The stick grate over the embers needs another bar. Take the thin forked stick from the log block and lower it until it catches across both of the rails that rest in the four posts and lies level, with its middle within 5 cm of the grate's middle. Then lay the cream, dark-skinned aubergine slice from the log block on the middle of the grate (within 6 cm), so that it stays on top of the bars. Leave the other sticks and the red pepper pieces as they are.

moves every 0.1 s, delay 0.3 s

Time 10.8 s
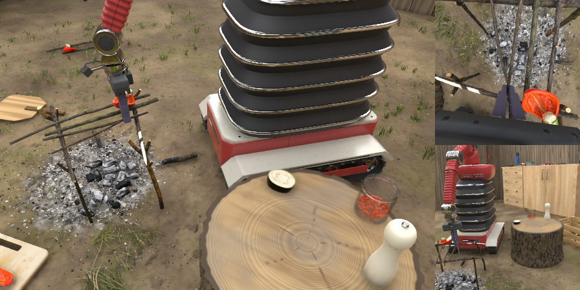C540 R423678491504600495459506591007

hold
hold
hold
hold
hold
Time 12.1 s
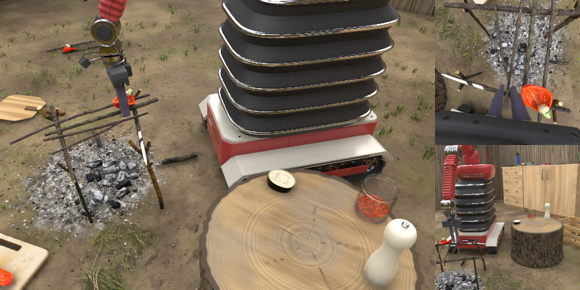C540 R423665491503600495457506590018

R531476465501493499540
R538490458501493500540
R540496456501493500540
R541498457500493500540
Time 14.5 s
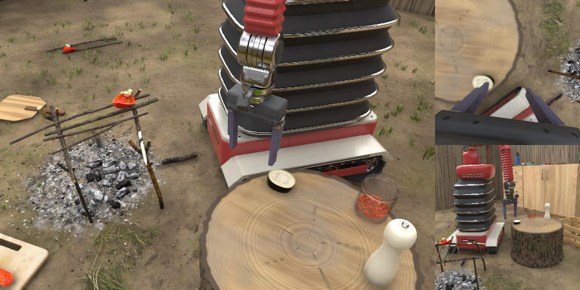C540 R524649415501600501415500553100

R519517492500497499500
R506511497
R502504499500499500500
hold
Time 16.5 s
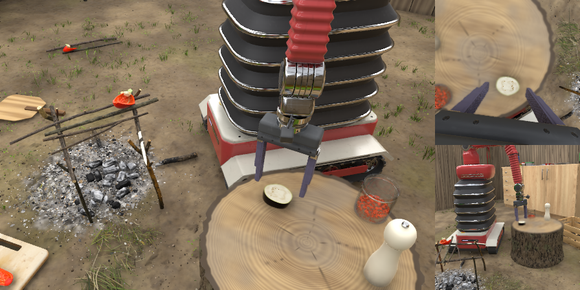C540 R537655396497600494411500546100

R501520500
R500517500
R500509500
R500503500
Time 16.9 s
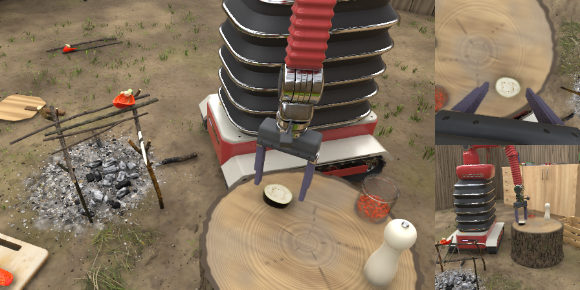C540 R537660396497600494411500546100

hold
R500499500500500500463
hold
hold
hold
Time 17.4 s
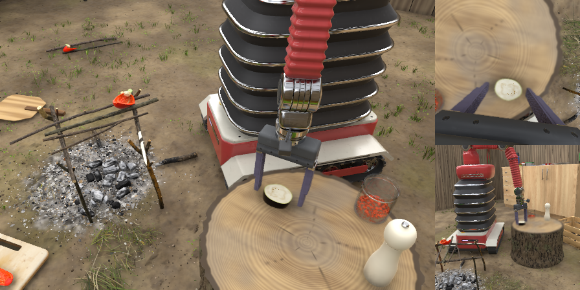C540 R537663396497600494411500546100

hold
hold
hold
hold
hold
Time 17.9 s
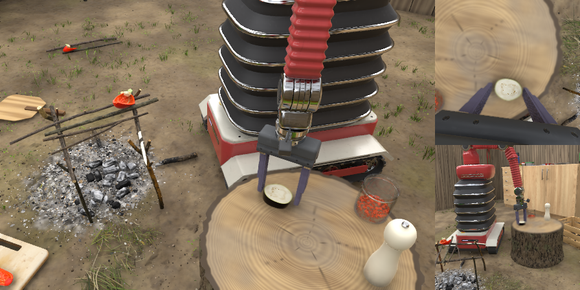C540 R537663396497600494411500546077

R500499500500500500493
R500498500
R500493500
R500487500500500500504
R500480500
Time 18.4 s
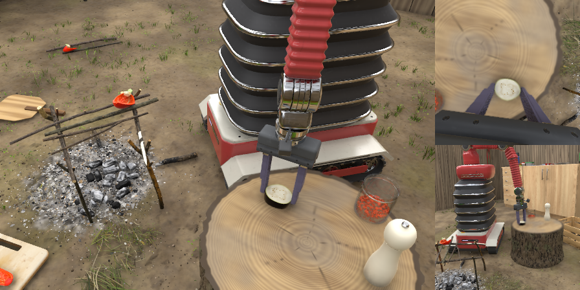C540 R537663396497600494411500546067

R500476500
R500477500
R500482500
R500490501
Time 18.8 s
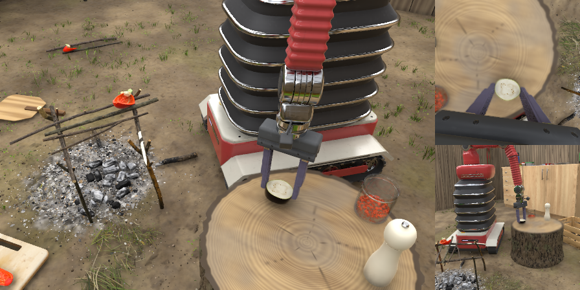C540 R537656396497600493411500546066

R500496500
hold
hold
hold
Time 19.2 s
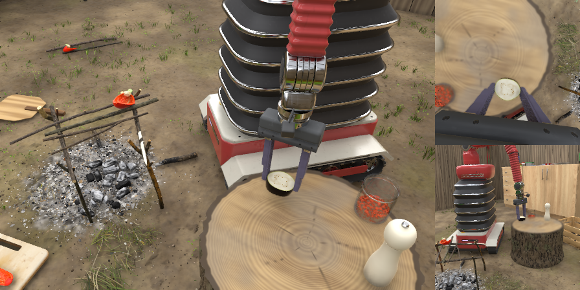C540 R537652396497600494411500546066

R490498503500501500507
R479498507500503500500
R464498511500504500500
R455498514500504500500
R447497517499505500500
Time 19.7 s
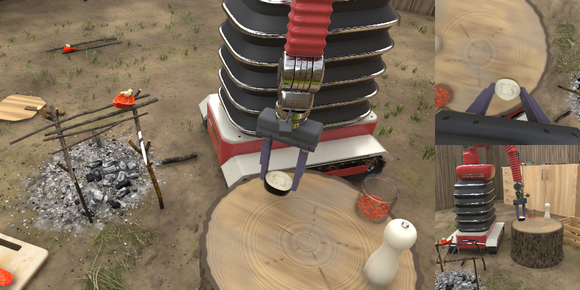C540 R535652396497600494412500547066

R445497519499505501500
R444498520500506501500
R445498520500505500500
R445498520500505500500
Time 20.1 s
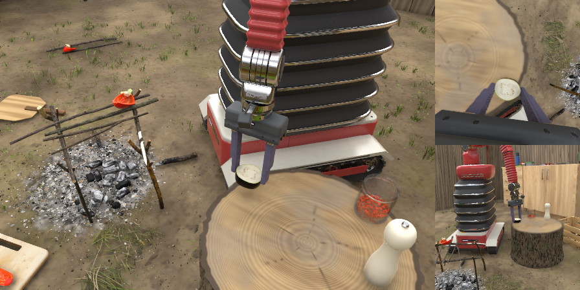C540 R516651402497600493415501552067

R446498522500505500500
R446498522500506501500
R446497523500506501500
R446497524500506501500
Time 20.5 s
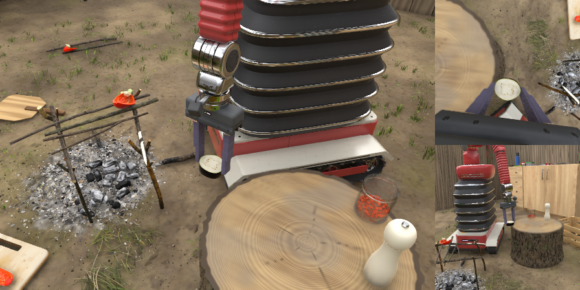C540 R494651410497600493419501558067

R447497526499505500500
R448498527499505500500
R449498528500505500500
R450498530500506501500
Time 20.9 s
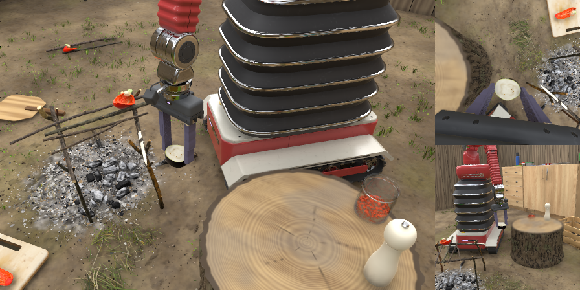C540 R469650420496600493424502565067

R451498532500506501500
R452498534500506501500
R454498535500505500500
R457498539500505500500
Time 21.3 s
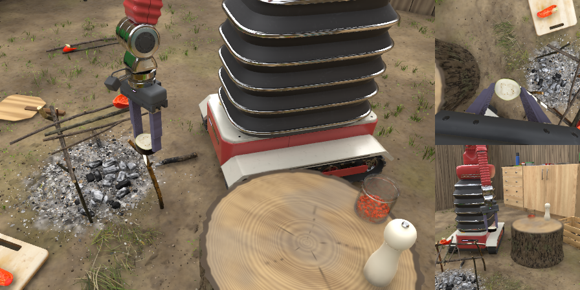C540 R451650431496600492429502570067

R459498542500505500500
R461498544500506501500
R463499544500506501500
R464500545500505501500
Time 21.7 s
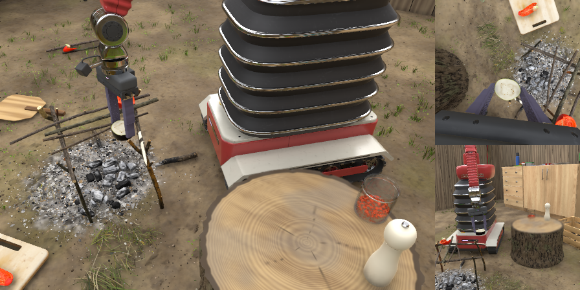C540 R430650448496600492435503576067

R464502545500505500500
R465509543500506501500
R469520539500506501500
R477533529500505501500
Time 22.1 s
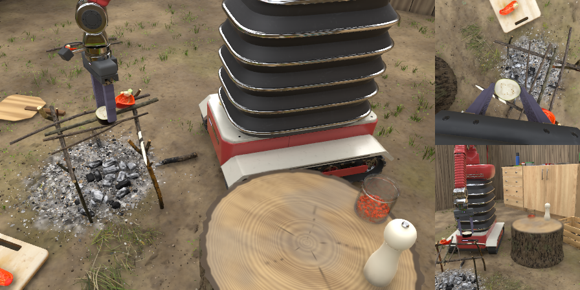C540 R415650466495600492441503581067

R486540518500504501500
R494536508500503501500
R498527502499502501500
R499518499
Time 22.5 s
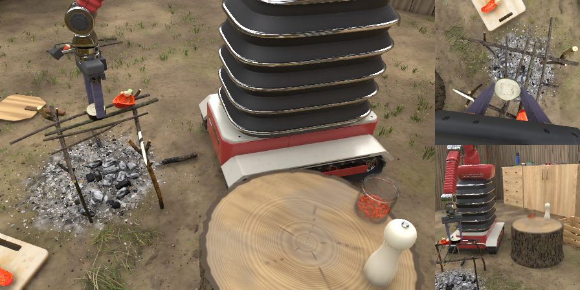C540 R405660477495600492446504584067

R500514499500501501500
R500507499
hold
hold
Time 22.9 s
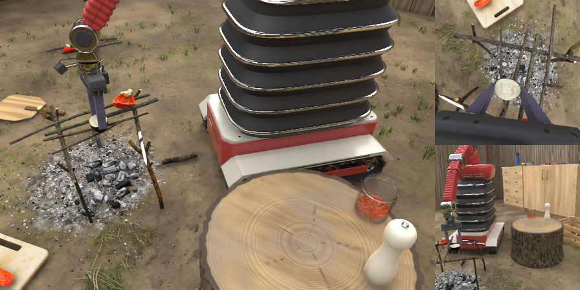C540 R404671479494599492448504586067

hold
R501499500500500500512
hold
hold
hold
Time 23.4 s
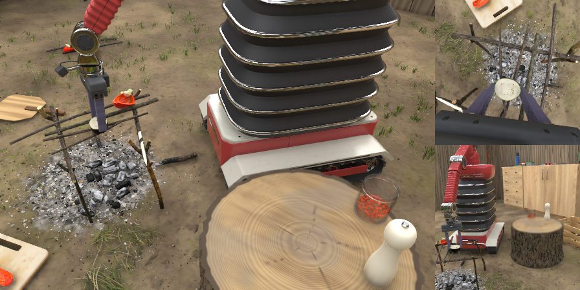C540 R404672478493599492449503586067

hold
hold
hold
R500491500
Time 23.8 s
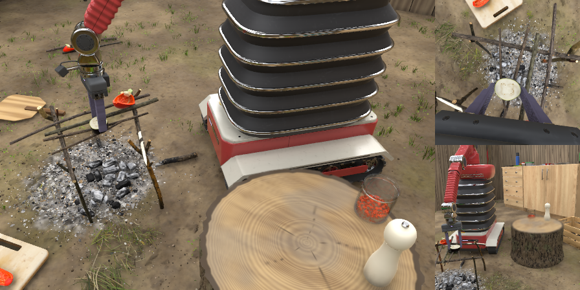C540 R404672479493599492449503586073

R500482500
R499470500
R502462502501500500531
R506455503
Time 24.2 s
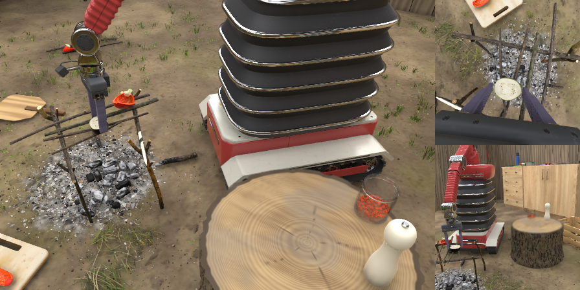C540 R404672479493599492449503586079

R510453503502500500500
R513456504
R514461504
R513470504501500500500
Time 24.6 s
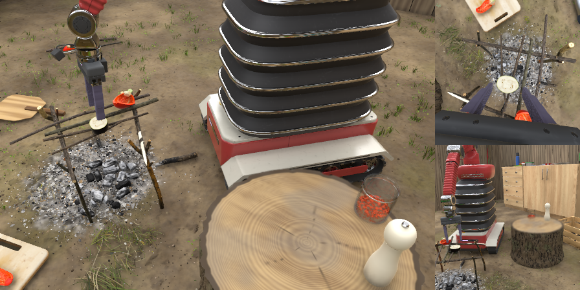C540 R405658479492599493449502586079

R509479503
R505489501
R501495501
hold
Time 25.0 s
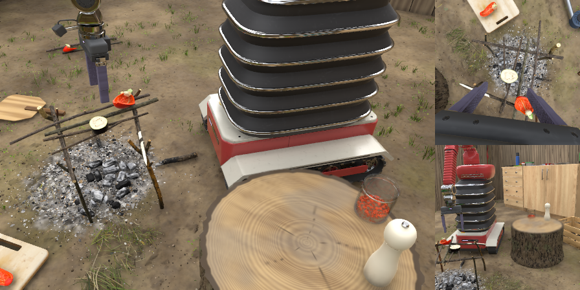C540 R410643481491599494449500586110

hold
hold
hold
hold
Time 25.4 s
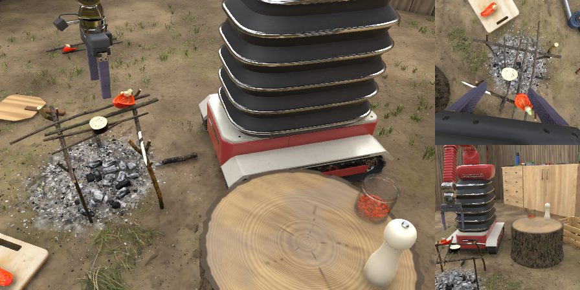C540 R411640481492600495449500586110

hold
hold
hold
hold
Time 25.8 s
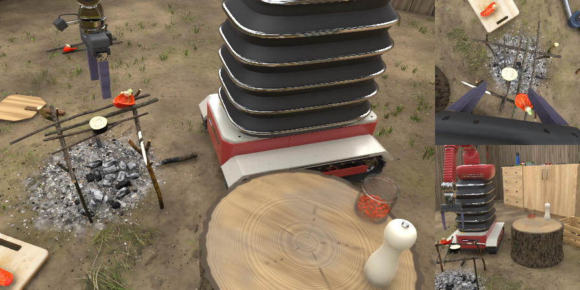C540 R411640481492600495449500586110

hold
hold
hold
hold
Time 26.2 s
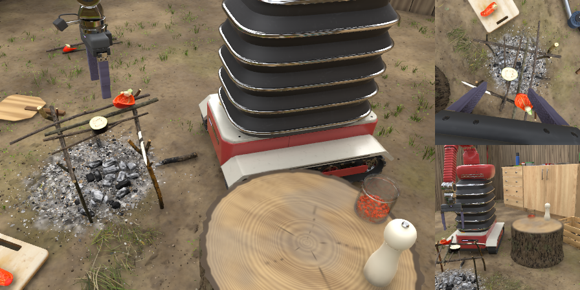C540 R411640481492600495449500586110

done
